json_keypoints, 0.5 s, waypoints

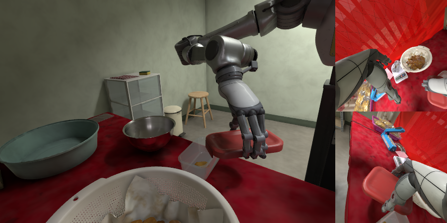R 501 -213 130, 0 0 -100, 64 77 0, 94, tips 9 -5 134, 25 107 136, 7 105 135, -11 105 132. L 551 -110 466, 0 0 -100, -100 0 0, 104, tips 9 10 133, 25 -112 135, 6 -113 135, -11 -113 131. Camera 897 -69 360, -66 -67 -34, -69 72 -9
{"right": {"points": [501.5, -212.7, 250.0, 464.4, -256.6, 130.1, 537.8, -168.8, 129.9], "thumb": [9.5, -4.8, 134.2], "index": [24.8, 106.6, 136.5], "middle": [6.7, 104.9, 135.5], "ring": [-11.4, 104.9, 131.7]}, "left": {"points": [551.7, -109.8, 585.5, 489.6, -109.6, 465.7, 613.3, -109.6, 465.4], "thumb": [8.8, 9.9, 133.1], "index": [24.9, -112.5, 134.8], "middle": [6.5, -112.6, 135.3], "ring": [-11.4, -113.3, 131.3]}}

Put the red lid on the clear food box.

{"right": {"points": [502.2, -298.5, 249.2, 496.0, -348.3, 129.5, 507.6, -249.7, 129.0], "thumb": [6.5, 16.2, 136.2], "index": [24.1, 97.0, 138.0], "middle": [6.5, 97.4, 135.4], "ring": [-11.4, 100.2, 132.4]}, "left": {"points": [551.7, -109.5, 585.5, 489.8, -109.3, 465.5, 613.5, -109.4, 465.4]}}
